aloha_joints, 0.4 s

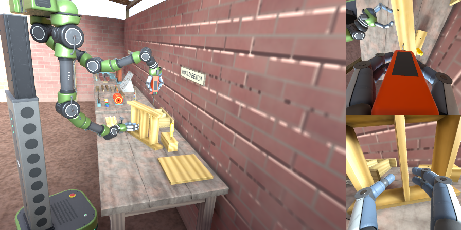R joints -6 -10 66 139 -42 -57, 548 -157 133, 99 -13 0, -13 -99 0, 36, tips 0 -27 145, 12 26 146, -12 26 147. L joints -48 57 56 -21 -78 -150, 599 -293 434, 0 0 -100, 97 -26 0, 35, tips 0 26 144, 12 -26 146, -12 -26 146. Torso joints 749. Base. Camera -316 -1448 745, 66 69 -31, 74 -67 8
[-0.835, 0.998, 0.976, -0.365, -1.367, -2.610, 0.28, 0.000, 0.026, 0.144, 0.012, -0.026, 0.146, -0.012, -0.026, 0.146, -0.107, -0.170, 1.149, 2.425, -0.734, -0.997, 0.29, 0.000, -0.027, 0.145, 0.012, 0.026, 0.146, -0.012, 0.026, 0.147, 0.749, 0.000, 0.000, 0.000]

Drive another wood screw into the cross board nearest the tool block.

[-0.835, 0.986, 0.958, -0.368, -1.339, -2.598, 0.16, 0.000, -0.006, 0.130, 0.012, 0.000, 0.137, -0.012, 0.000, 0.137, -0.108, -0.170, 1.149, 2.426, -0.734, -0.998, 0.29, 0.000, -0.028, 0.145, 0.012, 0.026, 0.146, -0.012, 0.026, 0.147, 0.749, 0.000, 0.000, 0.000]
